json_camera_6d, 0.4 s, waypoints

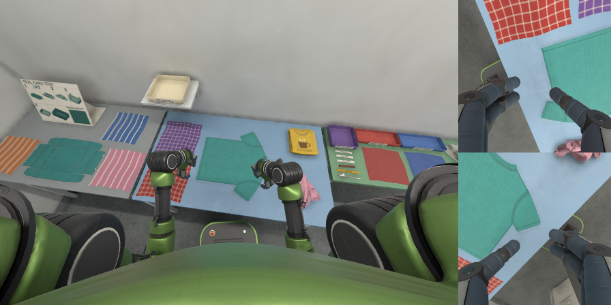R 144 124 749, 0 47 88, 60 71 -37, 39, tips 0 -29 146, 12 28 147, -12 28 147. L -188 82 773, 0 47 88, 49 -77 41, 40, tips 0 29 146, 12 -28 146, -12 -28 146. Base. Camera 1752, 0 -48 -88
{"right": {"position": [0.144, 0.124, 0.749], "rotation": [0.803, -0.524, 0.283, 0.596, 0.710, -0.375], "gripper": 0.039, "thumb": [0.000, -0.029, 0.146], "index": [0.012, 0.028, 0.147], "middle": [-0.012, 0.028, 0.147]}, "left": {"position": [-0.188, 0.082, 0.773], "rotation": [-0.870, -0.434, 0.236, 0.494, -0.769, 0.407], "gripper": 0.040, "thumb": [0.000, 0.029, 0.146], "index": [0.012, -0.028, 0.146], "middle": [-0.012, -0.028, 0.146]}, "base": [0.000, 0.000, 0.000]}

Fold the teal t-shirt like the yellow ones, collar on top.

{"right": {"position": [0.142, 0.123, 0.750], "rotation": [0.803, -0.525, 0.281, 0.595, 0.709, -0.377], "gripper": 0.040, "thumb": [0.000, -0.029, 0.146], "index": [0.012, 0.028, 0.147], "middle": [-0.012, 0.028, 0.147]}, "left": {"position": [-0.190, 0.081, 0.774], "rotation": [-0.870, -0.433, 0.236, 0.494, -0.768, 0.407], "gripper": 0.040, "thumb": [0.000, 0.029, 0.146], "index": [0.012, -0.029, 0.147], "middle": [-0.012, -0.029, 0.147]}, "base": [0.019, 0.087, -0.146]}
